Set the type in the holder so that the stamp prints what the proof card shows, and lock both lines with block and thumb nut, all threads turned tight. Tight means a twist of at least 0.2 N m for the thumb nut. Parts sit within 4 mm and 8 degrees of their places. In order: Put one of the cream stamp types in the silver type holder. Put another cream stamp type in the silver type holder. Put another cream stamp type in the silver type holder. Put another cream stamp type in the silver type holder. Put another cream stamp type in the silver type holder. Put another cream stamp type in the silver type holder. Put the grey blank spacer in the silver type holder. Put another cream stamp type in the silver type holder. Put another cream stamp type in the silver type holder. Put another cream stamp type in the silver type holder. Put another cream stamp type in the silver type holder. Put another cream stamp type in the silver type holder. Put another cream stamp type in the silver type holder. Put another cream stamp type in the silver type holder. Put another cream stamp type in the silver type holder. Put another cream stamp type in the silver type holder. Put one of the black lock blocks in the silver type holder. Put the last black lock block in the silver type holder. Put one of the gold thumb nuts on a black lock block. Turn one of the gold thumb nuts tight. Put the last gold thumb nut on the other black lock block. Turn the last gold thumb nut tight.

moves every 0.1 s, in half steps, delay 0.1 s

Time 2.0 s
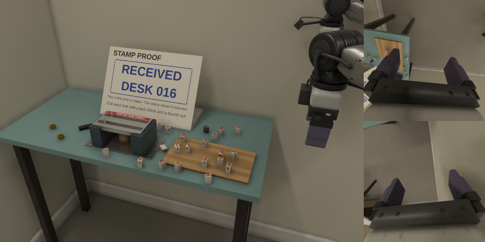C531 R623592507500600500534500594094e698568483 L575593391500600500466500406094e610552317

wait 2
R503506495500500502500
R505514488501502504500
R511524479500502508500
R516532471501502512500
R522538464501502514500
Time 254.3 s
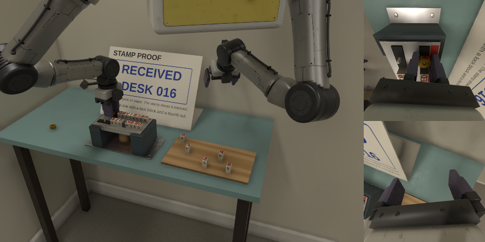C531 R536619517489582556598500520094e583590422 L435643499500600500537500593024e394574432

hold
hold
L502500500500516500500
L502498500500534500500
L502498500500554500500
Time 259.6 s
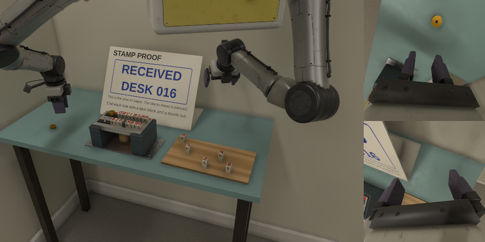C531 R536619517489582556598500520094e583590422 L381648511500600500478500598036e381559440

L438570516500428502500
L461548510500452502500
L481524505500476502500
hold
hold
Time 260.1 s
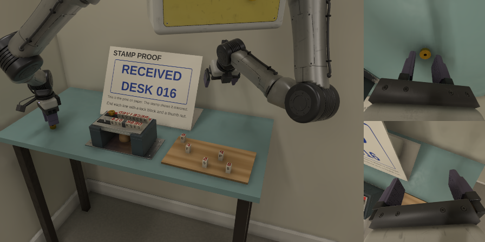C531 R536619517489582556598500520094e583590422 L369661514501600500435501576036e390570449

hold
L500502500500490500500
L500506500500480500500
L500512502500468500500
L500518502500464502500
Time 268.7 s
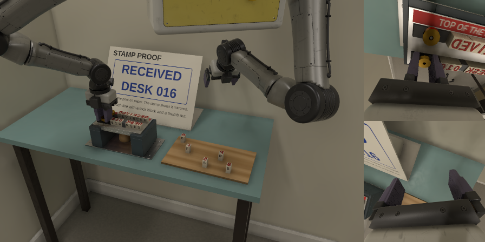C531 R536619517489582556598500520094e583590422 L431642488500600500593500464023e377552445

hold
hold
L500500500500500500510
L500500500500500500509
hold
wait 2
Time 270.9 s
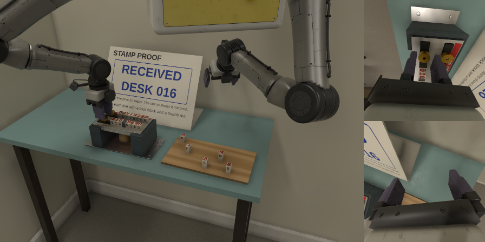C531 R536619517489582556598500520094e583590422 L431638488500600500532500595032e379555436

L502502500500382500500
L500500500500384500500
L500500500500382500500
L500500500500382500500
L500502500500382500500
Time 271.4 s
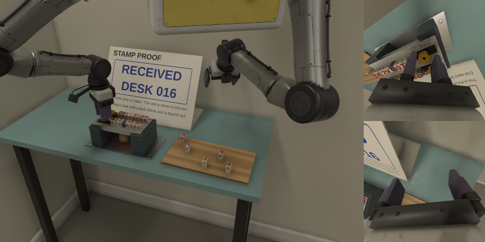C531 R536619517489582556598500520094e583590422 L431638488500600500443500582032e384561429

L500500500500384500500
L500500500500384502500
L500500500500384502500
L502500500500382500500e558544455
L500500500500384500500
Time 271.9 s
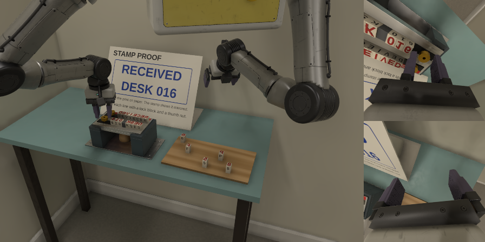C531 R536619517489582556598500520094e583590422 L431638488500600500400500492032e393569419

L500502500500382500500
L500502500500384502500
L502500500500382502500
L502500500500384500500
L500500500500384500500
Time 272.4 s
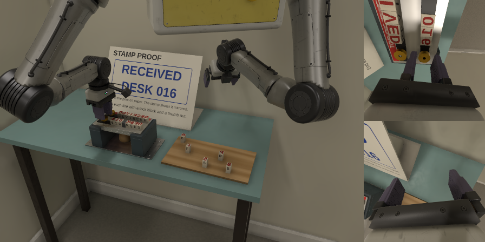C531 R536619517489582556598500520094e583590422 L431639488500600500457500410032e412581409

L500500500500384502500
L500500500500382502500e613540497
L500500500500384502500
L500500500500394502500
L502500502500414500500e588522517
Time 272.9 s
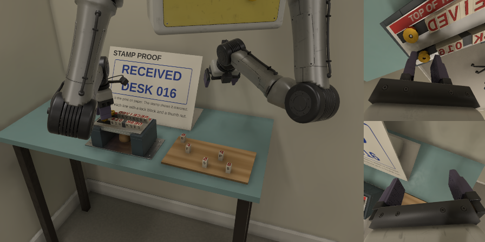C531 R536619517489582556598500520094e583590422 L431638487500600500565500424032e441592406

L502508502500444500500
L498522502500474502500
L498524502500494502482
hold
hold
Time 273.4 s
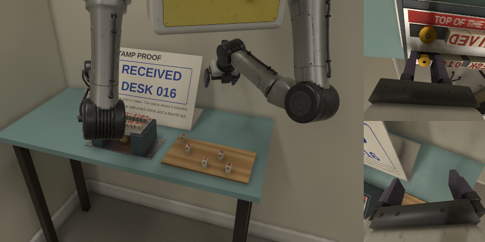C531 R536619517489582556598500520094e583590422 L431642488500600500591500459032e454595409

L498500500
hold
hold
L500500500500514500500
L500500500500538500500
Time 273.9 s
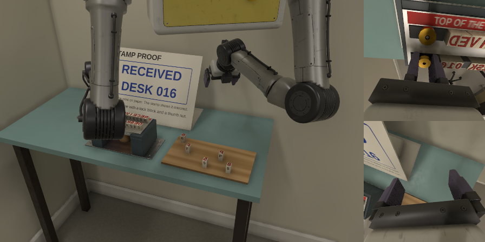C531 R536619517489582556598500520094e583590422 L431642488500600500591500459023e454595409

L500500500500568500500e427482485
L500500500500594500500
L500500500500612500500
L500500500500618500500e380462498
L500500500500618500500
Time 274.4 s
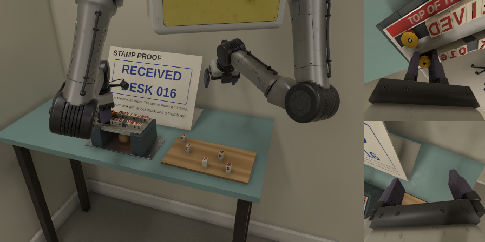C531 R536619517489582556598500520094e583590422 L431642488500600500548500413023e436591406

L500500500500618500500
L500500500500618500500
L500500502500618500500
L500500502498618500500
L500500502500616500500
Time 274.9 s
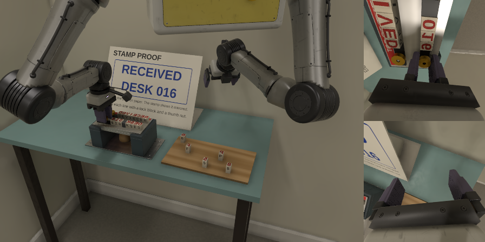C531 R536619517489582556598500520094e583590422 L431642488500600500448500414023e409579411

L500500502500618500500
L500500502500618500500
L500500502500616500500
L500500502500616500500
L500500502500618500500
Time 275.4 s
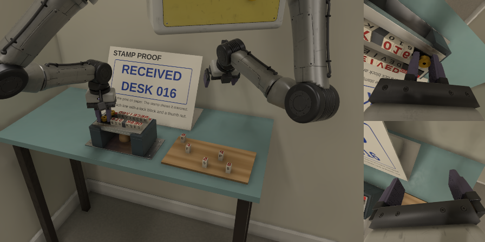C531 R536619517489582556598500520094e583590422 L431642488500600500400500491023e392568421

L500500502500618500500
L500500502500616500500
L500500502500618500500
L500500502500618500500
L500500500500618500500
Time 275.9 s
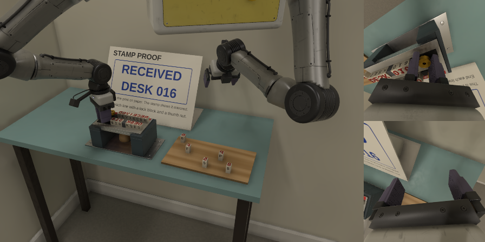C531 R536619517489582556598500520094e583590422 L431642488500600500451500587023e384561431

L500500500500616500500
L500500500500618500500
L500500500500618500500
L500500500500616500500
L500500500500618500500
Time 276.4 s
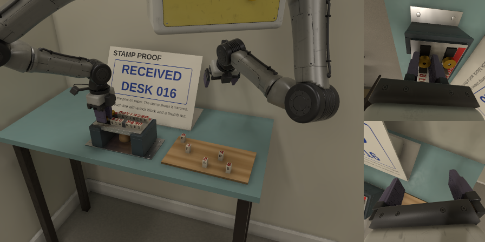C531 R536619517489582556598500520094e583590422 L431642488500600500550500587023e380556438

L500500500500616500500
L500502500500618500500
L500502500500618500500
L500502500500606500500
L500500500500586500500
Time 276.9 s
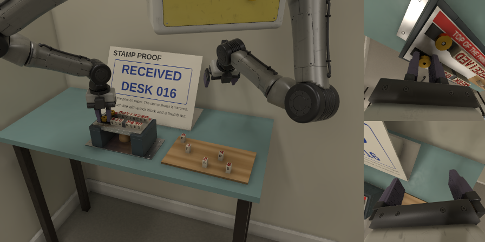C531 R536619517489582556598500520094e583590422 L431642488500600500599500511023e377552444

L500500500500558500500
hold
L500500500500506500500
hold
hold
L500500500500500500510
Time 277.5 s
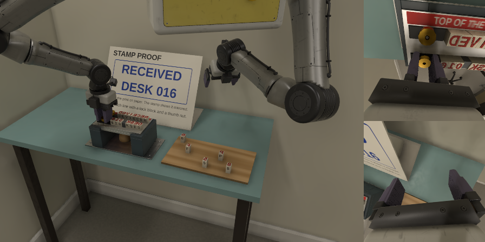C531 R536619517489582556598500520094e583590422 L431642488500600500591500458023e377551446

L500500500500500500509
hold
hold
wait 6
L500492500
L500478500
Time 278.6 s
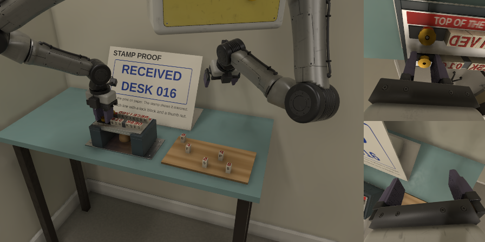C531 R536619517489582556598500520094e583590422 L431642488500600500591500458032e377551446

L500474502500486500500
L498486502500462500500
L500496500500434500500
L500500498500408500500
L500500498500392500500
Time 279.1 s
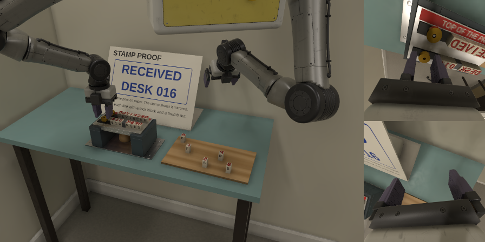C531 R536619517489582556598500520094e583590422 L431639488500600500598500481032e376550445

L500502500500386500500
L500502500500384500500
L500500500500384500500
L500500500500386500500
L500500500500386500500
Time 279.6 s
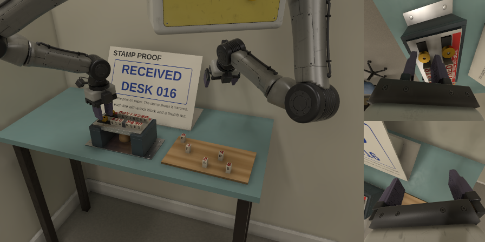C531 R536619517489582556598500520094e583590422 L431639488500600500569500572032e378553440

L500500500500386500500
L500500500500384500500
L500500500500384500500
L500500500500386500500
L500500500500386500500
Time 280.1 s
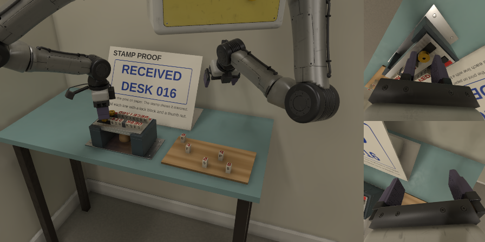C531 R536619517489582556598500520094e583590422 L431639488500600500465500594032e380557434

L500500500498384500500
L500500500498384500500
L502500500500384500500e529530463
L502502500500386502500
L500502498500386502500
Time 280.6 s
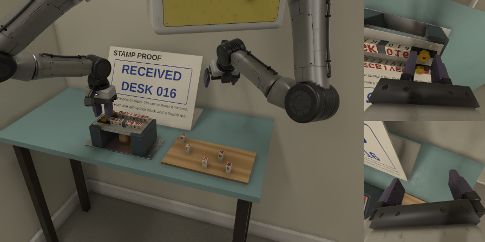C531 R536619517489582556598500520094e583590422 L431638488500600500402500519032e385562427

L498500500500386500500
L500500500500386500500
L500500500500386500500
L502500500500386502500
L500500500500396502500
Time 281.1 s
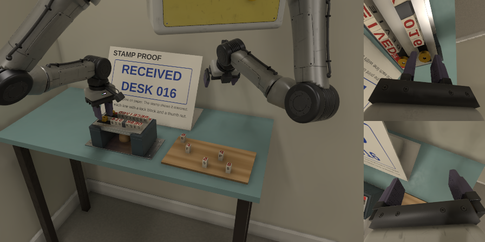C531 R536619517489582556598500520094e583590422 L431639488500600500433500426032e396572417

L500500500500416500500
L500508500500444500500
L500524500500474502500
L500526500500494502482
L500516500
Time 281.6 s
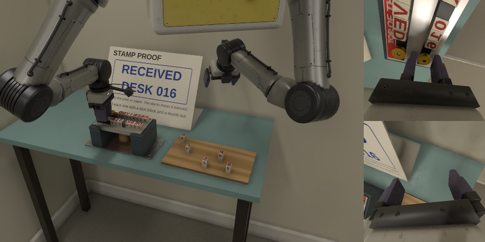C531 R536619517489582556598500520094e583590422 L431642488500600499480499402032e409580410

hold
hold
hold
hold
L500498500500514500500
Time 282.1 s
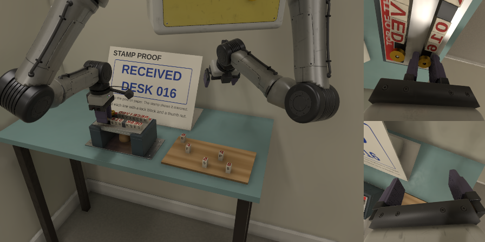C531 R536619517489582556598500520094e583590422 L431643488500600500479500402024e410580410

L500498500500538500500
L500498500500566498500
L502498500500592498500
L502500500500608500500
L500500500500614500500
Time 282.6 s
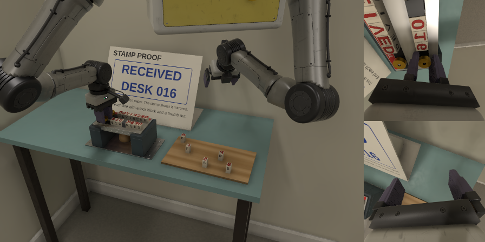C531 R536619517489582556598500520094e583590422 L431643488500600500433500426024e402575414

L500500500500616500500
L500500500500616500500
L500500500500614500500
L500500500500614500500
L500500500500614500500
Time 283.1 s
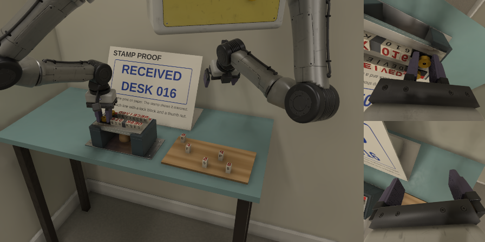C531 R536619517489582556598500520094e583590422 L431643488500600500402500518024e389566425

L500500500500616500500
L500500500500614500500
L500500500500614500500
L500500500500616500500
L500500500500616502500
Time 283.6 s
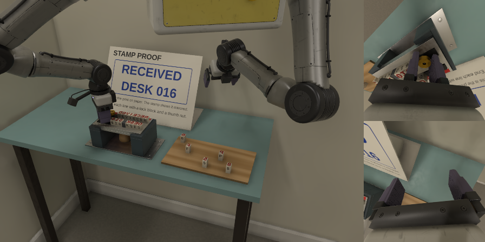C531 R536619517489582556598500520094e583590422 L431643488500600500464500593024e382560433

L498500500500614502500
L498500500500614500500
L498500500500614500500
L500500502500616500500
L500500502500616500500
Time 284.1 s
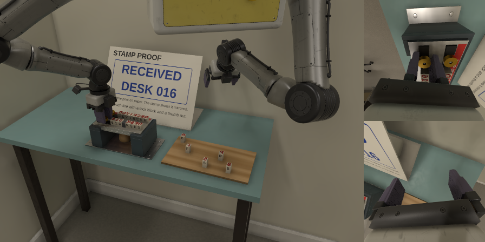C531 R536619517489582556598500520094e583590422 L431643487500600500552500585024e379555440

L500500500500614500500
L500500500500614500500
L500500500500616500500
L500500500500604500500
L500500500500584500500
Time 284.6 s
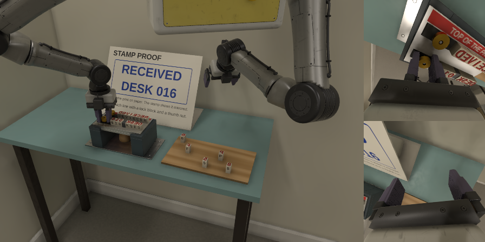C531 R536619517489582556598500520094e583590422 L431643488500600500599500490023e377552445

L500500500500556500500
L500500500500526500500
hold
hold
L500500500500500500510
L500500500500500500509
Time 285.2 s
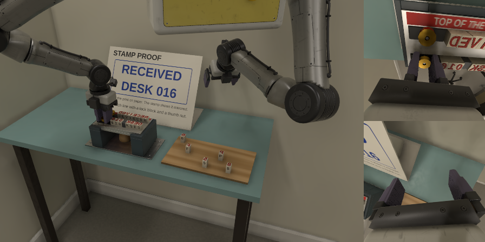C531 R536619517489582556598500520094e583590422 L431643488500600500591500458023e376551448

hold
hold
L500496500
L500484500
L500472500500496500500
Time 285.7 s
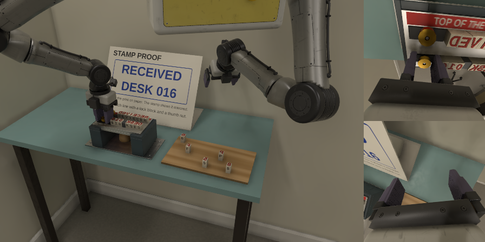C531 R536619517489582556598500520094e583590422 L431643488500600500591500458032e376550448

L500478500500476500500
L500490500500450500500
L500500500500418500500
L500500500500396500500
L500500500500386500500
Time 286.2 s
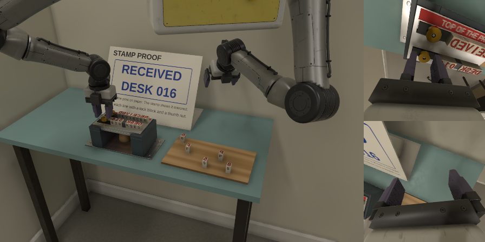C531 R536619517489582556598500520094e583590422 L431639488500600500599500489032e376549446

L500500500500386500500
L500500500500386500500
L500500500500386500500
L500500500500384500500
L500500500500386500500
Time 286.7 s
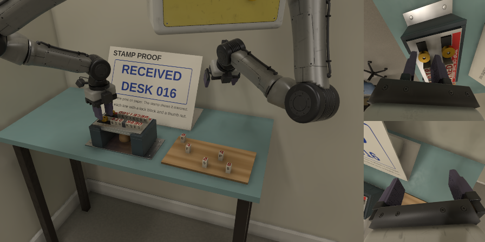C531 R536619517489582556598500520094e583590422 L431639488500600500562500579032e377552441

L500500500500384500500
L500500500500386500500
L500502500500386500500
L500502500500386500500
L500500500500384500500
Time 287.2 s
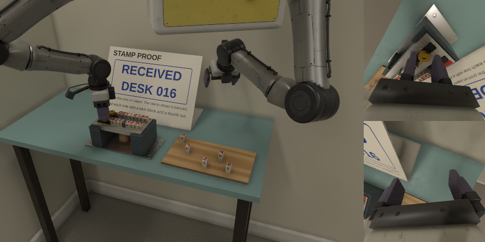C531 R536619517489582556598500520094e583590422 L431639488500600500475500597032e380556435

L500500500500384500500
L500500500500386500500
L500500500500386500500
L500500500500386500500
L500500500500386500500
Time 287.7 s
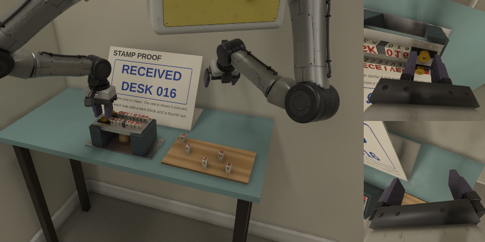C531 R536619517489582556598500520094e583590422 L431639488500600500402500519032e384561428

L500500500500384500500
L500500500500384500500
L502500500500386500500
L500500500500390500500
L500500500500406502500
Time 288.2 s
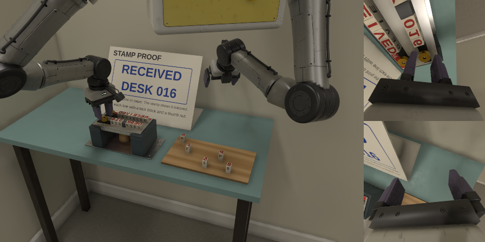C531 R536619517489582556598500520094e583590422 L431639488501600500433500426032e394570418

L500504500500428502500
L500516500500460500500
L500528500500486500482
L500522500
hold
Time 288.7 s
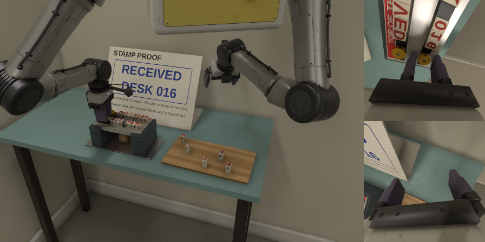C531 R536619517489582556598500520094e583590422 L431642488500600500480500402032e404577413

hold
L500500500
hold
hold
hold
hold
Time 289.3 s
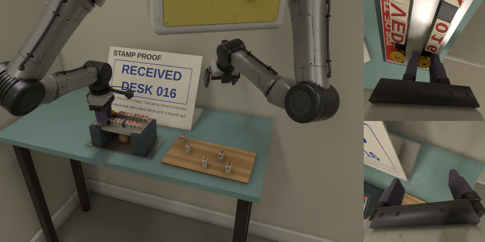C531 R536619517489582556598500520094e583590422 L431643488500600500479500402025e404577413

hold
L500500500500504500500
L500500500500526500500
L500500500500552500500
L500500500500580500500
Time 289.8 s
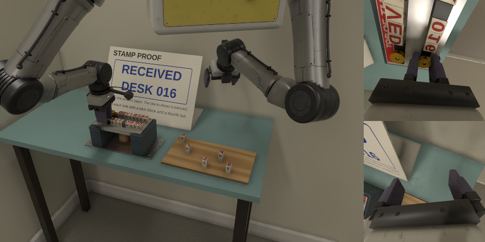C531 R536619517489582556598500520094e583590422 L431643488500600500473500404024e403576414

L500500500500602500500
L500500500500612500500
L500500500500614500500
L500500500500614500500
L500500500498616500500
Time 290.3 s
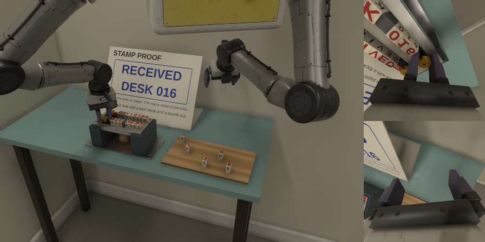C531 R536619517489582556598500520094e583590422 L431643488500600500409500458024e391568422

L500500500498614500500
L500500500500614500500
L500500500500616500500
L500500500500616500500
L500500500500614500500
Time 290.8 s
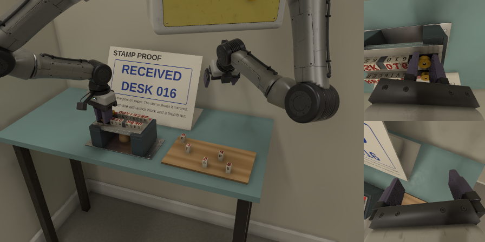C531 R536619517489582556598500520094e583590422 L431643488500600500423500564024e383561431

L500500500500616500500
L500500500500616500500
L500500500500614500500
L500500500500616500500
L500500500500614500500
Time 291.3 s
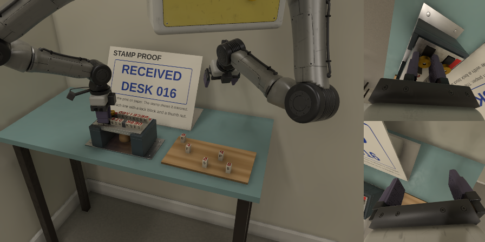C531 R536619517489582556598500520094e583590422 L431643488500600500504500600024e380556438

L500500500500614500500
L500500500500614500500
L500500500500616500500
L500500500500616500500
L500500500500614500500
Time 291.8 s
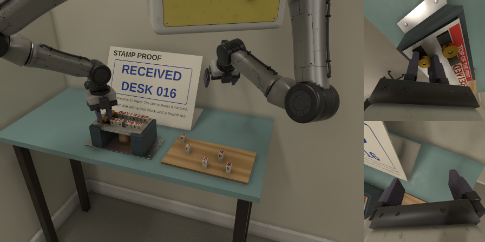C531 R536619517489582556598500520094e583590422 L431643488500600500592500539024e378553444

L500500500500612500500
L500500500500594500500
L500500500500572500500
L500500500500540500500
hold
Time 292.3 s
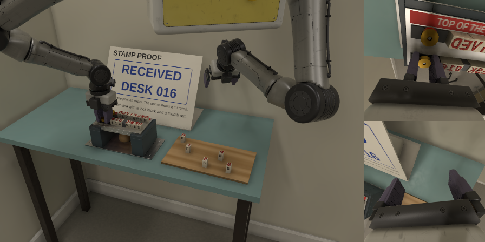C531 R536619517489582556598500520094e583590422 L431643488500600500592500460024e376550449

L500500500500502500500
hold
L500500500500500500510
L500500500500500500508
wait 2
L500498500
